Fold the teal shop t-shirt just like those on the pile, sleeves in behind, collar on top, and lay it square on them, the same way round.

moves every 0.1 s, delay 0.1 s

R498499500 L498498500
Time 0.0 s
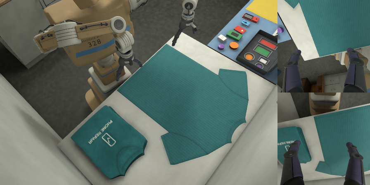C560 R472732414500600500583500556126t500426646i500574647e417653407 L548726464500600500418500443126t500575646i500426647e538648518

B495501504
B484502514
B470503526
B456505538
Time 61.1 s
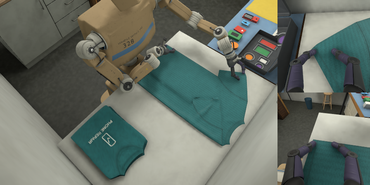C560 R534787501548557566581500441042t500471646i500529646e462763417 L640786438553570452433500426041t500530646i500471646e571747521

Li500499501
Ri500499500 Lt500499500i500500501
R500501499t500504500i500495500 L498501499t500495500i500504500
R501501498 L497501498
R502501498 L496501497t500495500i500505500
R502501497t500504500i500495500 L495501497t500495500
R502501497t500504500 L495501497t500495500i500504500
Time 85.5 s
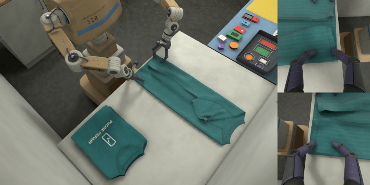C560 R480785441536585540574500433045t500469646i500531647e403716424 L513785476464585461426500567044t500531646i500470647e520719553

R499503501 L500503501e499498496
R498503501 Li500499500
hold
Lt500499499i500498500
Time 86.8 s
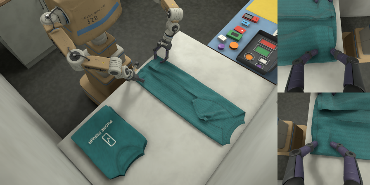C560 R482786440536585540574500433032t500475646i500524647e405716426 L514785475464584460426500567032t500526646i500477647e519718551

R500502499t500505500i500495500 L501503500t500495500i500505500
R500503499t500505500i500501500 L500502500t500495500i500505500
R501503499t500505500i500501500 L500502500t500495500i500505500
Rt500505500i500502500 L501503499t500495500i500505500
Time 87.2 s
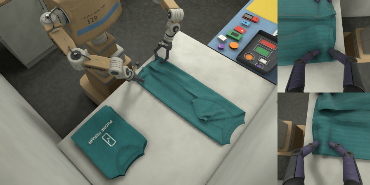C560 R482786440536585540574500433024t500480646i500521646e407715427 L515785474464584460426500567023t500522646i500482647e518717549

R501502499t500505500 L501503499t500495500i500505500
R501502498t500505500 L501502500t500495500i500505500
R501503498t500505500 L500503500t500495500i500504500
Rt500505500 L500503500t500495500i500505500
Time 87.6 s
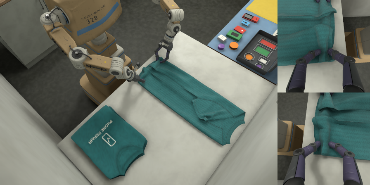C560 R483786439535585540574500433020t500485646i500521646e408715428 L516785473464584460426500567014t500518646i500487647e517716548

Rt500504498i500494499 Lt500499500i500505500
Rt500514493i500479492 Li500505500
Rt500523488i500466483 Li500506500
Rt500523487i500465481 L498503502i500506500
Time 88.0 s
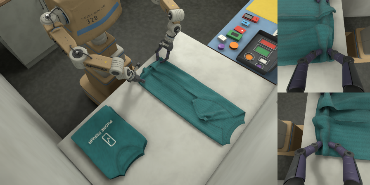C560 R484786439535585540574500433006t500492643i500514644e408715428 L517785473464584460426500567012t500518647i500490647e517716547

R498501501i500469483 Li500506499
Lt500493498i500509496
Rt500520489 Lt500482493i500523487
Lt500473487i500535477
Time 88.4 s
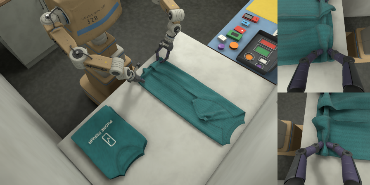C560 R484786439536585539574500433003t500493643i500513643e408715428 L517785473464584460426500567008t500517646i500493647e517716547

Lt500472485i500537474
hold
Rt500521488 Lt500475486
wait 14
R497498502 L497499503
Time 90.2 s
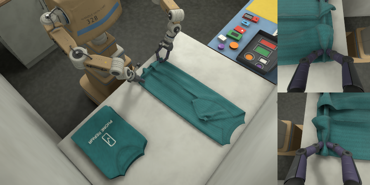C560 R484786439536585539574500433003t500493643i500513643e408715428 L516786473464584460426500567003t500514645i500494646e517716547

R496495503 L497496504
R496491504 L495491504500501499500
R494487505500499499500i500469482 L493487506e506493507
R492483506 L492483507499501500500
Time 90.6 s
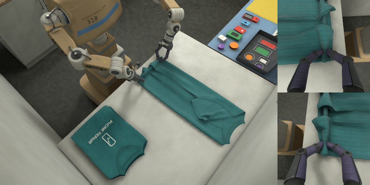C560 R483783440536585539575499433003t500493643i500513644e405714426 L516783474465585461426501567003t500513645i500494646e519715551

R490481508500498499500 L490481508499502500500
R489480509500497499500 L489480509499503500500e506490510
R489481509500497499500 L489481510499503500500e506489511
R488482510500497499500e492491494 L489481510499503500500e506489510
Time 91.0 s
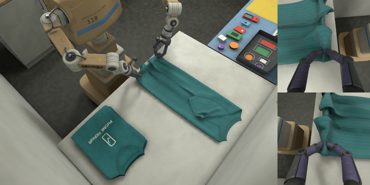C560 R479775443536584540577498436003t500493643i500513644e400712422 L512775477464584460429502570003t500513645i500494646e523711557

R488482510500497499500e491489493 L489482510499503500500e504489509
R487483510500497499500e492491494 L488484510499503500500e503492510
R487484510500497499500 L487483511499503500500
R487485511500496499500 L486484511499503500500
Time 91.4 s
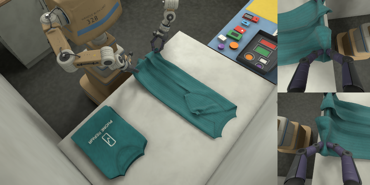C560 R474768447536584541579496439003t500493643i500513644e395709419 L507768481463584460431504573003t500513645i500494646e526708563

R487485511500496498500 L486485511498504500500e504492509
R486485512500496498500e491494495 L487486512498504500500e504490510
R485487512500496498500e491490494 L486486512498504500500
R485488512500496498500 L485487512498504500500
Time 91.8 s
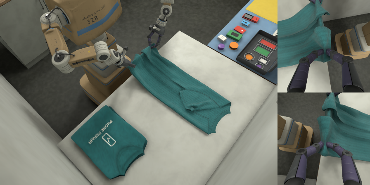C560 R469762452536583542582493444003t500493643i500513644e390706417 L502762486461583460435507576003t500513645i500494646e527705568

R485488513500496498500 L485488512498505500500
R484489513500495498500 L485489513499505500500
R484490513500495498500 L484490513498505499500
R484492513500495498500 L484492513498505499500
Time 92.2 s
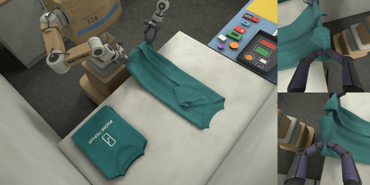C560 R462758458536582544585490449003t500493643i500513644e385705415 L496757492460582460441510580003t500514645i500494646e529705573

R484493514500495498500i500469482 L484493514498505500500
R483494514500495498500 L484493514498505500500
R483495513500495498500 L484495514498505499500
R485496512500495498500 L485496512498504499500
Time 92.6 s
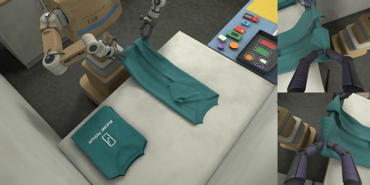C560 R456756463536582546588487455003t500493643i500512643e381706414 L489755498458582460447513583002t500513645i500494646e529705578

R487497511500496498500 L487497510498504500500
R491498508 L491498508
R493499506500498499500 L493499506499502500500
L496499503499502500500
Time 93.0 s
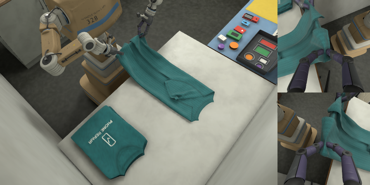C560 R452755467536581547590484459003t500493643i500512643e378706413 L485755501457581460450515585002t500513645i500494646e530706580

hold
hold
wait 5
R499498501 L499498501
R499494501e501498501 L499493501e499497498
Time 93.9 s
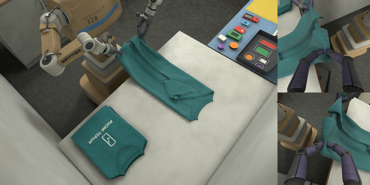C560 R452755467535581547590484459003t500493643i500512643e378706413 L485755501456581460451516586002t500514645i500494646e530706580

R499486501e503496502 L499486501e499495496
R499479501e504492502 L498480501e498492495
R498475501e505488503 L498475501e498489494
R499473501e504484503 L499473500e498484494
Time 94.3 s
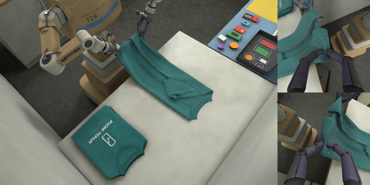C560 R451749467536581547590484459003t500493643i500512643e379703414 L485748501456580460451516586002t500514645i500494646e529702579

R499475501e504484503 L499475501e498483495
R499477501e503484502 L499477501e498484496
R499479501e503484502 L499478500e498485496
R499479501e503485502 L499479501e498485496
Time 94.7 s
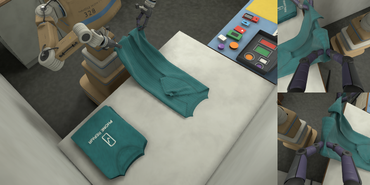C560 R452738467536581547590484459003t500493643i500512643e380696415 L485738501456580460451516586002t500514645i500494646e528695578

R499480501e503485502 L499480501e498485497
R499480501e503486502 L499481501e498485497
R499481500e503487502 L499481501e498486496
R499486500e502490503 L499486501e498490497
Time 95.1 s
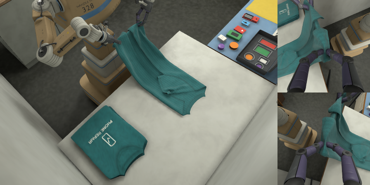C560 R452730467535581547590484459003t500493643i500512643e381689415 L485729501456580460451516586002t500514645i500494646e528689577

R499494501e502497502 Le498497497
hold
L499499501
hold
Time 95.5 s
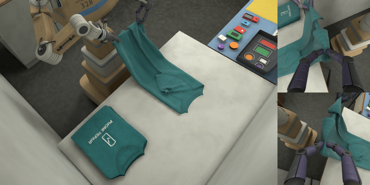C560 R452728467535581547590484459003t500493643i500512643e381689416 L485727501456581460451515586002t500514645i500494646e527688577

hold
hold
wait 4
R496498503500499499500 L496498503
R493499505500498499500e496497498 L494498505499502499500e501497503
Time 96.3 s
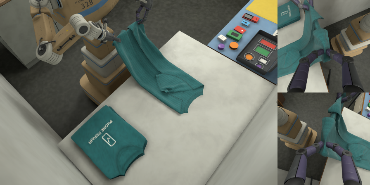C560 R452728467535581547590484459003t500493643i500512643e381689416 L485727501456581460451516586002t500514645i500494646e527688577

R491499507499498499500e495495498 L492498507e502494505
R490498507499497499500e495495498 L490498508499503499500e501495506
R491498507499497498500e496496498 L491499508499503499500e501495505
R493499506e496496498 L492499506499502499500e501495504
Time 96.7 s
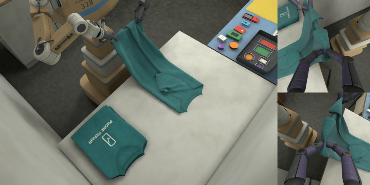C560 R448728470535581547591482463003t500493643i500512643e378687415 L482727504456581460454518587002t500514645i500494646e528686580

R494499505500498499500e497495499 L494498505499502499500e501497504
R495498504e498495499 L496498504e500498504
Le500499502
L498499501
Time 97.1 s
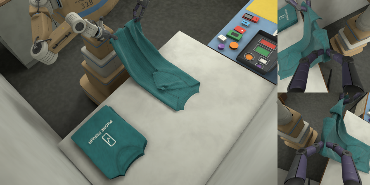C560 R446728472535581548592481465003t500493643i500512643e377685414 L480727506456581460456519588002t500514645i500494646e528685581

hold
hold
hold
R499499501499500500500
hold
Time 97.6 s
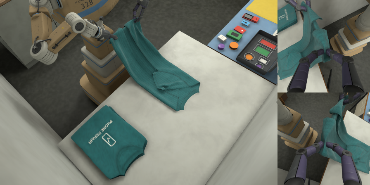C560 R446728472535581547592481465003t500493643i500512643e377685414 L480727506456581460456519588002t500514645i500494646e528685581

B504500500
B510500500
R500499500 B516500500
B522500500
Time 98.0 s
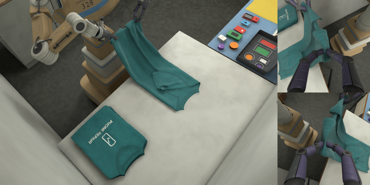C560 R449728469535581547592481465003t500493643i500512643e380685412 L482727503456581460456519588002t500514645i500495646e531685578

B527501501
B531501501
B536500500
B539500500
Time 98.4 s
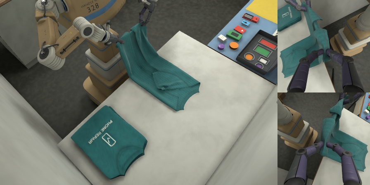C560 R459728461535581547592481465003t500493643i500512643e391685403 L493727495456581460456519588002t500514645i500495646e541685570

B541501501
B544501501
B545501501
B545501501
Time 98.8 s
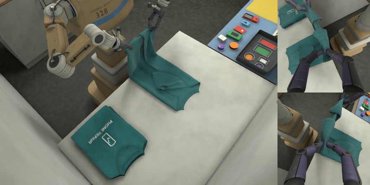C560 R474728448535581547592481465003t500493643i500512643e405685391 L507727483456581460455519588002t500514645i500495646e555685558

B544500500
B542500500
B538501501
B535501501
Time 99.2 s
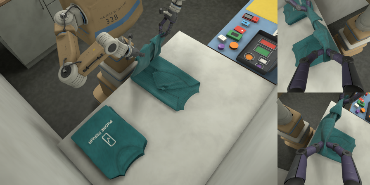C560 R487728436535581548592481465003t500493643i500512643e418685379 L520727470456581460455519587002t500514645i500495646e568685546

B532500500
B526500500
B522501500
B517501500
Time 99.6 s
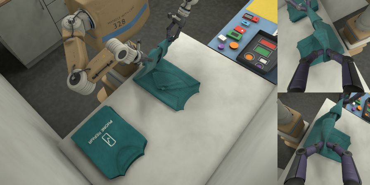C560 R496728428535581548592481466003t500493643i500512643e427685371 L529727463456581460455519587002t500514645i500495646e577685538

B510500501
B504500501
hold
hold
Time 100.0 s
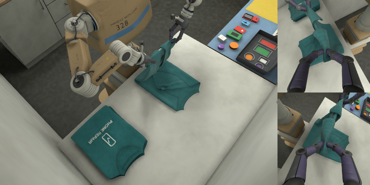C560 R498728427535581547592481466002t500493643i500512643e430685369 L531727461456581460455519587002t500514645i500495646e580684537

hold
hold
hold
hold
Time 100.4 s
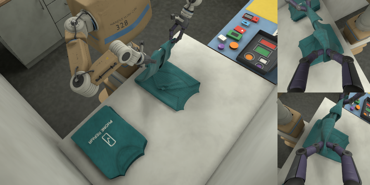C560 R499728427535581548592481466003t500493643i500512643e430685369 L532727461456581460455519587002t500514645i500495646e579685537

hold
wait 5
R501501499 L501501499
R503503497500501501500e500498500 L503503497501499500500e500497498
R505506495501502502500e500495499 L505506495501498501500e500495499
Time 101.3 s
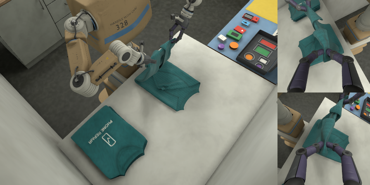C560 R499729426534581548592481465003t500493643i500512643e430685369 L532728461456581460455519587002t500514645i500495646e579684536

R507508494501502502500e500494500 L507509494502498501500e500495499
R509512492501503502500e502496500 L510512492502498501500e500496495
R511514490501504502500e504501501 L511513490502497502500e499501494
R511515489501504503500 L511515490503496502500e499503491
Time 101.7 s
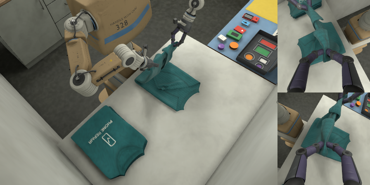C560 R503734423533581548591485462003t500493643i500512643e431683369 L536733457456581462452515586002t500514645i500495646e579683535

R511515489501503503500 L511516490503496502500e498506491
R511515490501504503500 L511515490502496502500
R510516490501504503500 L511515490503496501500
R510516491501504503500 L511516490503497501500
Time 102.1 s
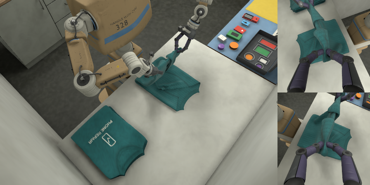C560 R508741418532582548589491456003t500493643i500512643e434686370 L541740452455581463446509584002t500514645i500495646e578685531

R510516490501504503500 L511516491503496502500
R510516491501504503500 L510516491503496502500
R510516491501504503500 L509516491503496501500
R509517491501505503500 L509517491503496501500
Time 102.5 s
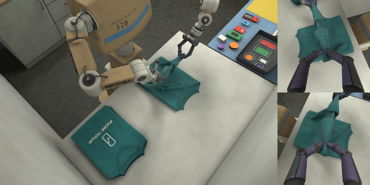C560 R513748413530582549587497451003t500493643i500512643e439689372 L546748447455582465442503581002t500514645i500495646e577688525

R509517491501505503500 L509518492503496502500
R509517492501504503500 L509518492503496502500
R509518492501505503500 L509518492503495502500
R508518492502505504500 L508518493503495502500
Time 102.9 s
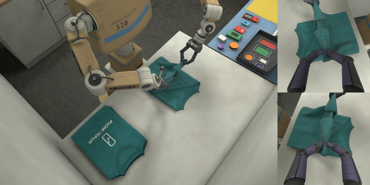C560 R517757409529582549584502446002t500493643i500512643e443692375 L550756443454582466437497578002t500514645i500495646e575691519

R507518493502505504500 L508518493503496502500
R507518493501505503500 L508519493504496502500
R507520493501505504500 L507519493504495502500
R506520493501505504500 L506520494504495501500
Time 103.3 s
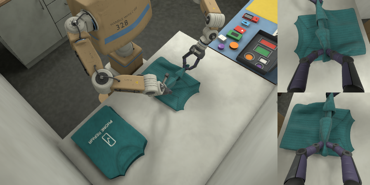C560 R520765405528582550580509440002t500493643i500512643e449694378 L554765439453582468433490573002t500514645i500495646e571693512

R506519495501505504500 L506520494503495502500
R505516496501504503500 L504516495503496502500
R503514497501503503500 L503514497503497501500
R501510498501503502500 L502510498502497500500
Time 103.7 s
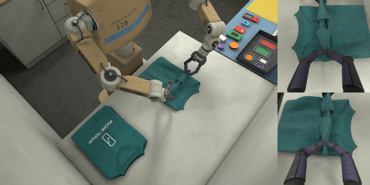C560 R523774402526582550575515436002t500493643i500512643e457697384 L557774437452582469429484568002t500513645i500495646e564695502

R500506499500502501500 L500506500501498500500
R499502500 L499502501
R499499501499501500500
hold
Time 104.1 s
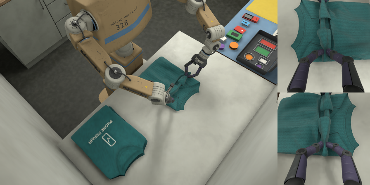C560 R524777401526583550573517434002t500493643i500512643e458697385 L558777435452582470428483567002t500513645i500495646e562696499

L497498503500499500500
hold
hold
L498498502
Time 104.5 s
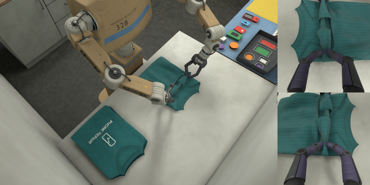C560 R524777401526583550573517434002t500493643i500512643e458697385 L558777436453583469427483566002t500513645i500495646e562696500

hold
Rt500518490i500473485 Lt500479489i500531479
Rt500502498i500490496 Lt500493496i500511492
Rt500483502i500511502 Lt500511500i500485500
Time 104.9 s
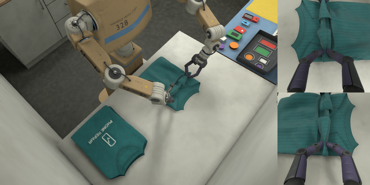C560 R524777401526583550573517434003t500493643i500512643e458697385 L558777435453582469427483566002t500514645i500495646e562696500

Rt500477502i500518503 Lt500517501i500475501
Rt500476502i500522503 Lt500519502i500472502
Rt500488501i500514502 Lt500511501i500482501
Rt500497500i500505500 Lt500503500i500494500
